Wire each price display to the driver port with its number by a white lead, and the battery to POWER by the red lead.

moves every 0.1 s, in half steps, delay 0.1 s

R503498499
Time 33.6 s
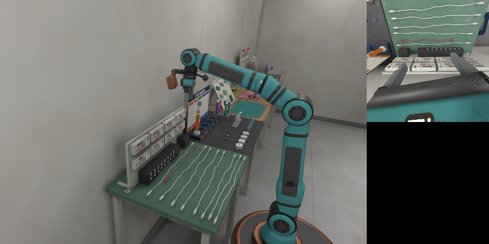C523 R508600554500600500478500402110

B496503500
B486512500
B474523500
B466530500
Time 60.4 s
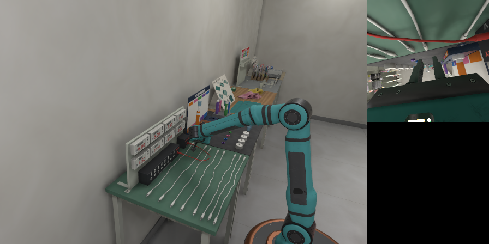C523 R542685605535560571410500544024

hold
R501512498
R504526497
R504538497
R504538497
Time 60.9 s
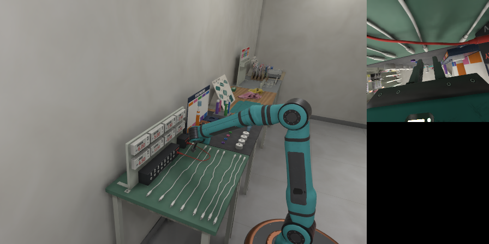C523 R542687605535560572410500544024

R501532498
R501526498
hold
hold
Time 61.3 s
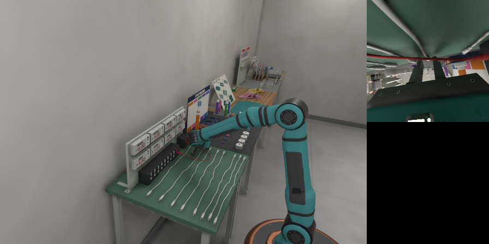C523 R543693605535560571410500544024

hold
R501498498500500500476
hold
hold
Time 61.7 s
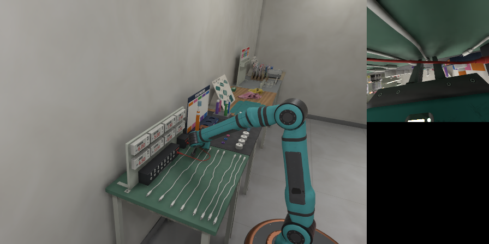C523 R542694605535560572410500544010

hold
R504496497
R513482495499500502500
R529466494496500503500
R557460491489494506500
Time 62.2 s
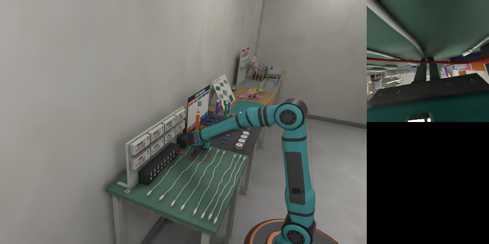C523 R543693605535561571410500544009

R580468489481486509500
R592470479475474511500
R588464464476466509500
R575452438481458507500
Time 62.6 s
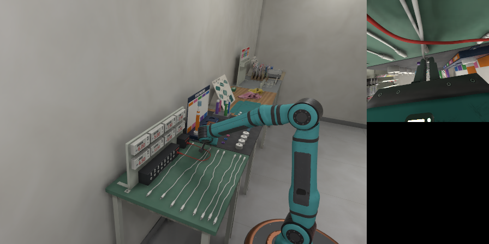C523 R556688603525570567406500535009

R566442416487456505500
R556436398490454502500
R548434392493454501500
R539436392496454500500
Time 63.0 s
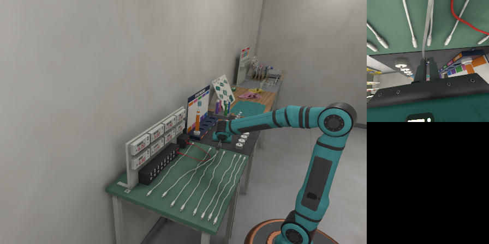C523 R567678588506576565400500509009

R528438396496452500500
R506442412496452500500
R478446430496452500500
R440454454497452501500
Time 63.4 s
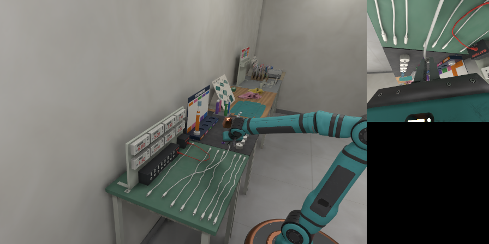C523 R571668571488577563402500481009

R410460476498452499500
R384466494500452500500
R367470506501452503500
R359472509505452504500
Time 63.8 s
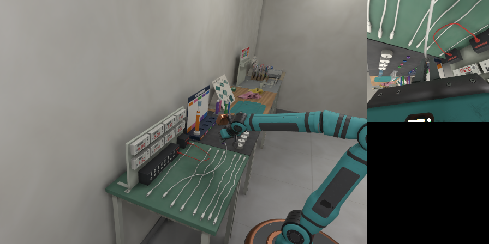C523 R555661567472578556411501454009

R358472511506452507500
R360472512507452508500
R362474513508452511500
R367480515509454513500
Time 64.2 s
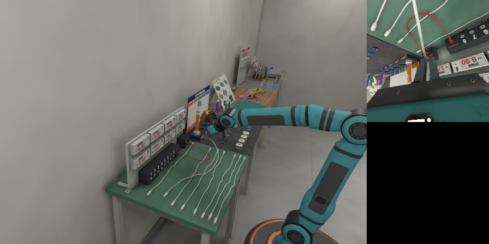C523 R531657569454575548428500431009

R377490518510456516500
R395504522511462518500
R411516525511468518500
R426524527509474518500
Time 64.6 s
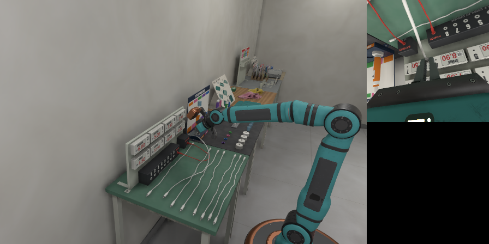C523 R511655572437568539447500415009

R436528528508482515500
R449526525506488511500
R460520519
R477512511
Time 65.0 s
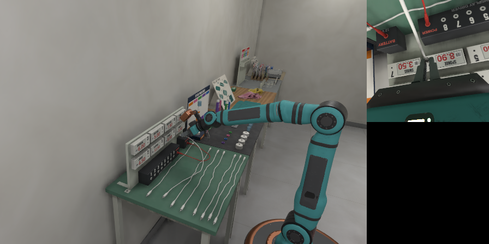C523 R500660577428560534457500410009

hold
hold
hold
hold
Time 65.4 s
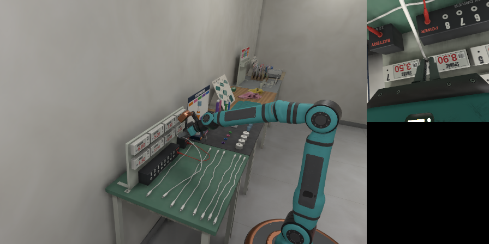C523 R498662578428560534457500410009

R496498500
R493498501
R490498502
R489498504
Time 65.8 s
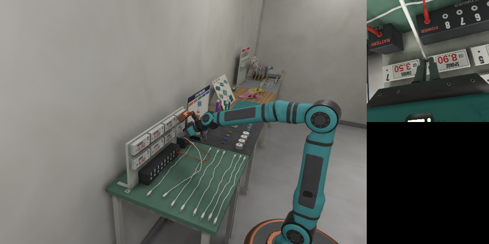C523 R497662578428560534457500410009

R487498505
R484498506
R481496509
R475496511
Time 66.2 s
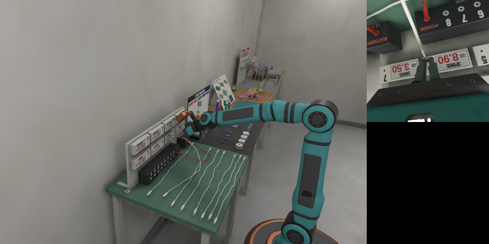C523 R495662579428560534457500410009

R470496512
R470498512
R470498512
R473500510
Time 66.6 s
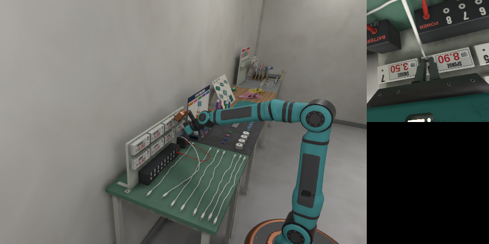C523 R493662580429562534457500410009

R493498501
R502498496
R504498495
hold
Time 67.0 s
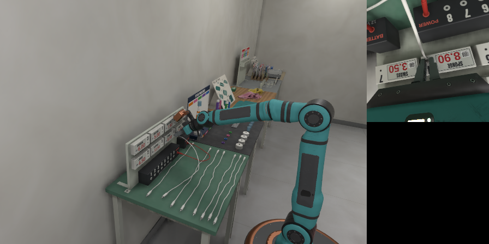C523 R492662581428561534457500410009

hold
hold
R502498496500500500515
hold
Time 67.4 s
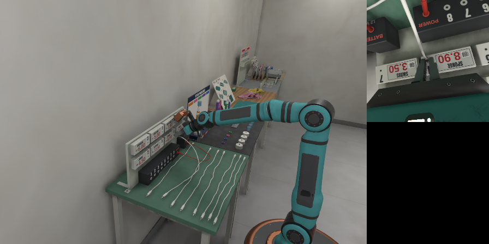C523 R492662581428560534457500410009

hold
hold
R511490494500498500500
R526482486500494500500
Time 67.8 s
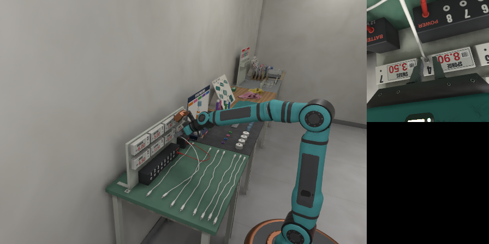C523 R492662580428560534457500410024

R547472471500486500500
R560466451498478499500
R561466431499468497500
R546478411499462497500
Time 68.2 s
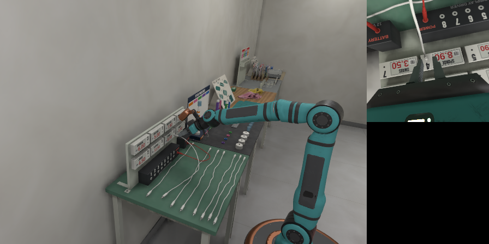C523 R501657573425561526468500405024

R523496398499456497500
R499510389499456497500
R483522384500454496500
R474526380500454496500
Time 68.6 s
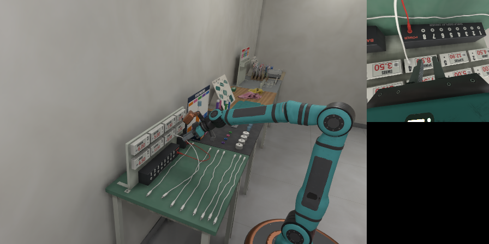C523 R503658555422562506493500400024

R471528378500454496500
R468530379499454497500
R468530379499454497500
R468530379499454497500
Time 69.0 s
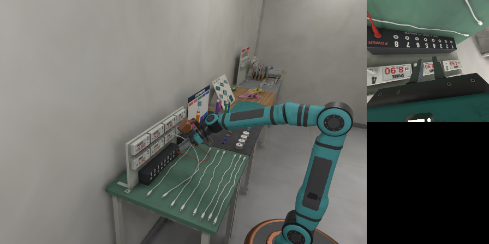C523 R497663535424564485520501402024

R470530380500454496500
R470532380500454496500
R468532379500454496500
R469532377499454497500
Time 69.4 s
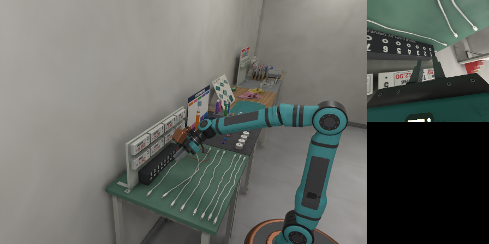C523 R492669515432566467545501411024

R470532380501454498500
R472530381501456498500
R472530390502458496500
R474530400502460496500
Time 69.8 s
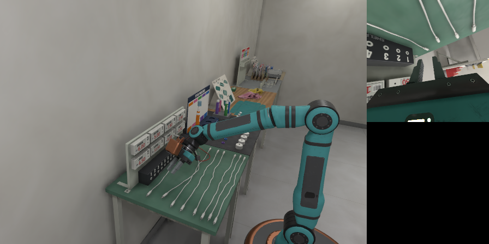C523 R487674497443567453564501423024

R479532417501464498500
R486536436501468498500
R493538459501476498500
R497542479501484498500
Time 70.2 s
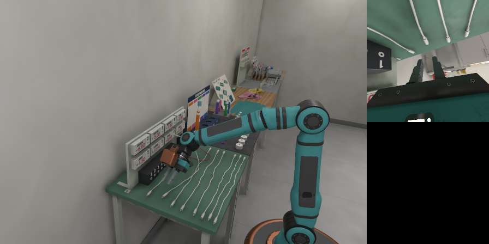C523 R483681483456568442580500439024

R501534494500492500500
R501522498
hold
hold
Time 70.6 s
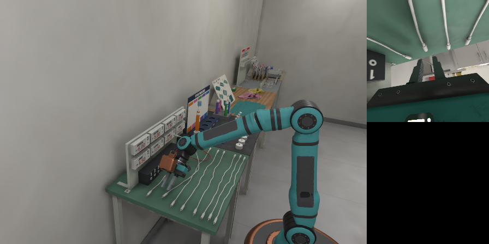C523 R483685482458568440582500442024

hold
R502512501
R502526501
R500538500500498500500
R500538500
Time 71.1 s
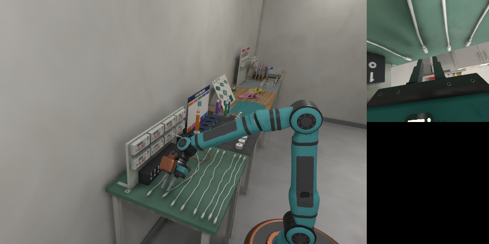C523 R483687482458568440582500442024

R500532500
R502524501
R502514501
hold
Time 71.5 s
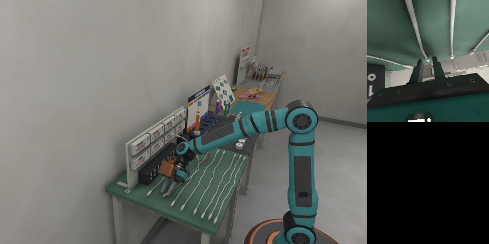C523 R483694482458568440582500443024

hold
R503500499500500500476
hold
hold
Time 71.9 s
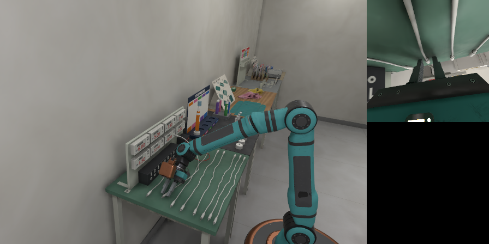C523 R483694482458568440582500443014

R500500500
R500496500
R505482498504508497500
R513462495506516496500
R521442497510524493500
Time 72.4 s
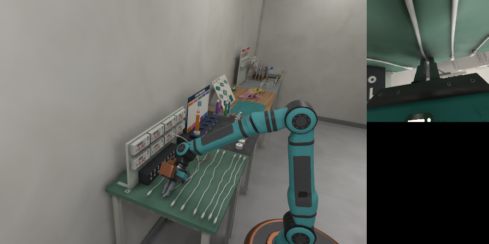C523 R483693482458569441581500441009

R527434504511530492500
R526436519512536488500
R526444534512542488500
R526456549512544488500
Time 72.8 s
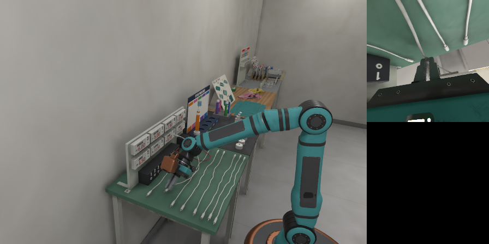C523 R487683483452575454569499427009

R524468558510544487500
R523474564510544489500
R523478568508546488500
R524478571506546492500
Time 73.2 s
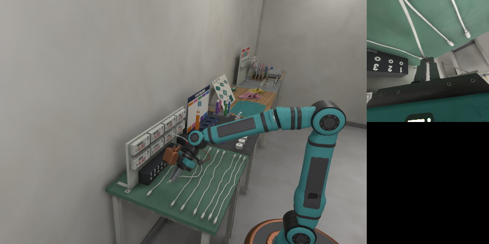C523 R491678493448581472547500412009

R525478574503546495500
R525478574501546498500
R523478573502548501500
R519484568501548503500
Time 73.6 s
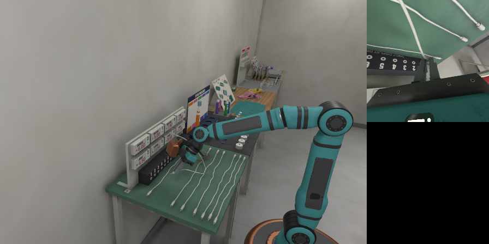C523 R495674506445583487521499402009

R511492562501546507500
R499502555501546512500
R489514548502544514500
R480526539503544517500
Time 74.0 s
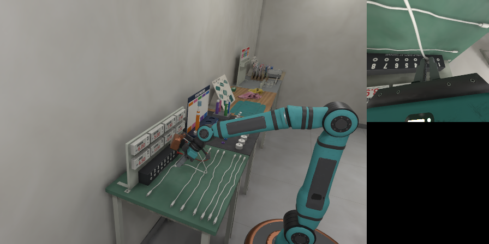C523 R497673517440580504493500400009

R472534531505540518500
R467536524507536519500
R465536519505532518500
R464538516504528515500
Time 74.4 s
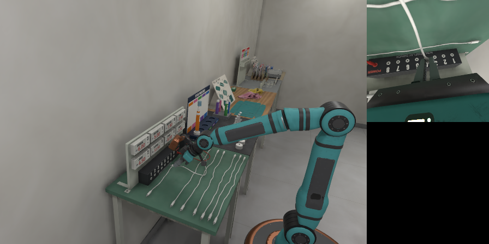C523 R492679523436574521470501405009

R464538516503524512500
R467534513503516508500
R474528514502508505500
R485516508
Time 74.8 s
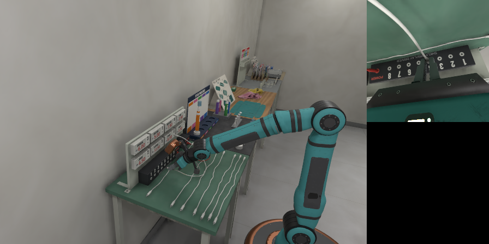C523 R485686525434569530458500409009

R494508504
hold
hold
hold
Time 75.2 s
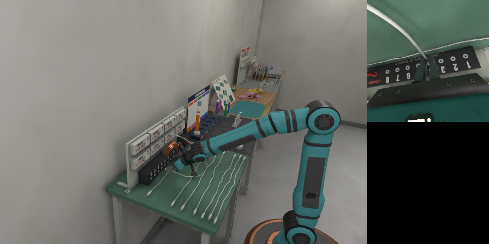C523 R484688526434568531458500409009

R496496503500504500500
R493496506
R490498507500504500500
R491498505
